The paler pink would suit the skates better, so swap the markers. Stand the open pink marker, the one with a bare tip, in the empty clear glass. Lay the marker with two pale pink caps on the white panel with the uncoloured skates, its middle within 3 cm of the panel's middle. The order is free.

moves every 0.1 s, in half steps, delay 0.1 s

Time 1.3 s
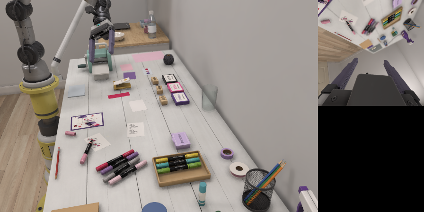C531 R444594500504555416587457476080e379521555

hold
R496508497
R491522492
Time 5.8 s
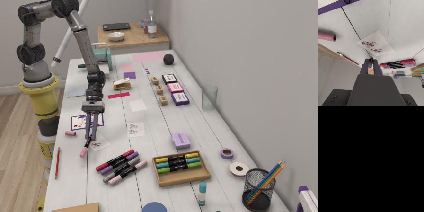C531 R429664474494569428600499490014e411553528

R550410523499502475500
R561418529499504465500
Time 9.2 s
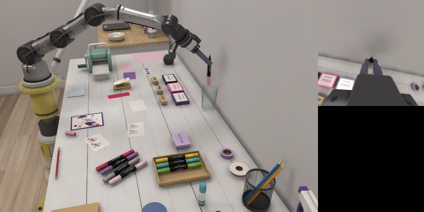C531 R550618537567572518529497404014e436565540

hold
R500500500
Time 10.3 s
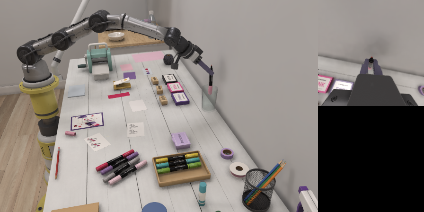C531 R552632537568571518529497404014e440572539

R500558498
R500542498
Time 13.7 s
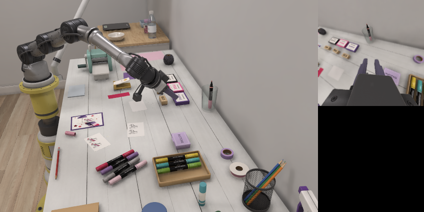C531 R508632492549569554554524419022e422571503

R434524417491486492500
R434526415490486490500
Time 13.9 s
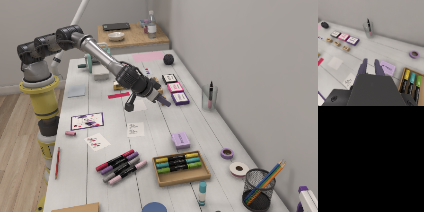C531 R502634485548568555558522422022e419575496

R434530415488488491500
R436532415486490491500
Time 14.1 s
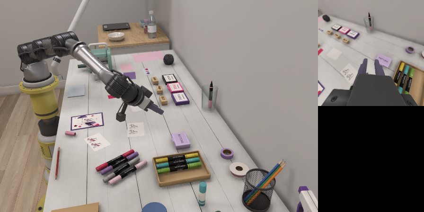C531 R493638473547568555564516425022e415579491

R438534415482490490500
R438538415479492492500
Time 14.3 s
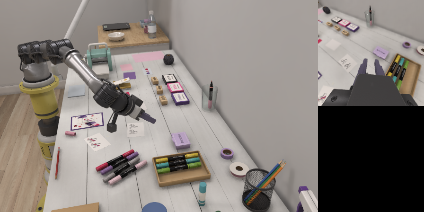C531 R486641463548570554568510427022e411584486

R440544416479498492500
R446550419481502494500
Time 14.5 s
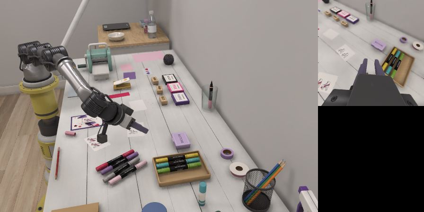C531 R479645454549572550570502429022e407588482

R453556431484506497500
R467558444488510498500
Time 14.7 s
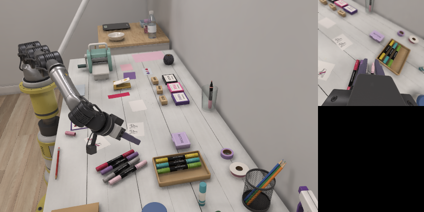C531 R473651445551574544570495429022e403592478

R483550466494512499500
R495536483498508502500
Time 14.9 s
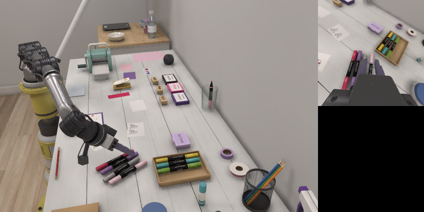C531 R470655440553575540568491427022e401595476

R501520494500504502500
R502510498500502500500
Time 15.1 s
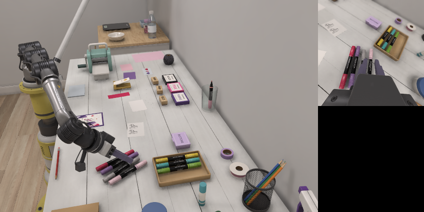C531 R468661436554576537565490424022e400597476

hold
hold
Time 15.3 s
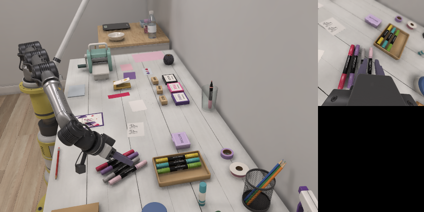C531 R468662436554576536564490424022e400598475

hold
R504508503
R507518506
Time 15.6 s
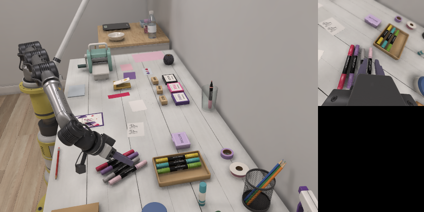C531 R469662436555576536564490424022e400598475

R511530508
R511534506
